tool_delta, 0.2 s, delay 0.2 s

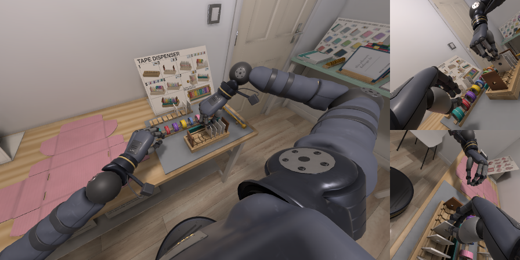R 58 396 378, -3 100 6, -90 0 -44, 0, tips 15 39 124, 25 52 125, 6 53 125, -10 43 56, -22 42 51. L -132 395 299, 26 70 66, -24 71 -66, 5, tips 15 -36 125, 21 -57 125, 4 -57 126, -13 -58 122, -28 -59 109. Base. Head -34 49. Camera 514, 0 75 66, 100 0 0

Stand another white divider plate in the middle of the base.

R503501505500496499500t502516494i497492497m499492496r500499500l500500500 L500500500500500500499t500500500i500500500m500501499r500499500l500500500 B500500500 E500500
